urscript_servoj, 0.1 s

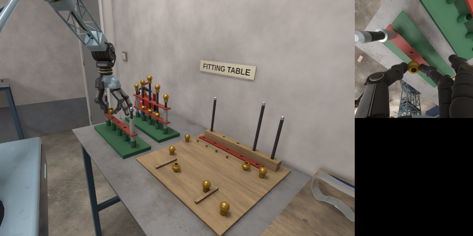R joints -73 49 -18 79 14 55 92, 442 690 145, 3 -4 -100, 77 -64 4, 25, tips 0 -26 175, 30 94 176, 0 23 178, -30 95 176. Torso joints 576. Camera 219 -256 466, 52 78 -36, 84 -54 4
servoj([-1.2728, 0.8626, -0.3187, 1.3820, 0.2437, 0.9546, 1.6046])
rq_move(213)
set_thumb([0.000, -0.026, 0.175])
set_index([0.030, 0.094, 0.176])
set_middle([0.000, 0.023, 0.178])
set_ring([-0.030, 0.095, 0.176])
set_torso([0.576])

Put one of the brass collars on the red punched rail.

servoj([-1.2730, 0.8870, -0.3120, 1.3723, 0.2504, 0.9308, 1.6088])
rq_move(237)
set_thumb([0.000, -0.014, 0.172])
set_index([0.030, 0.095, 0.175])
set_middle([0.000, 0.005, 0.172])
